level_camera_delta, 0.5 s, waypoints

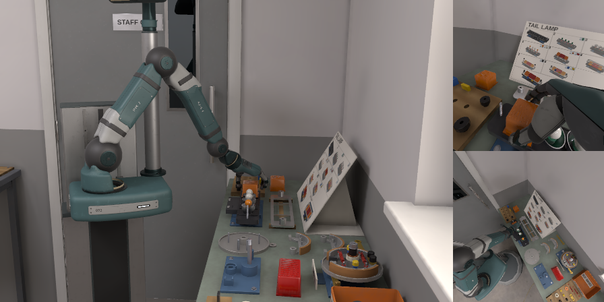R 95 564 1830, 4 86 51, 100 0 -8, 71, tips 15 3 125, 24 90 126, 6 89 125. Base. Camera 627, 0 23 97, 100 -1 0

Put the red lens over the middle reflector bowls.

R506470491497499500499t500500500i500500500m500501500 B500500500
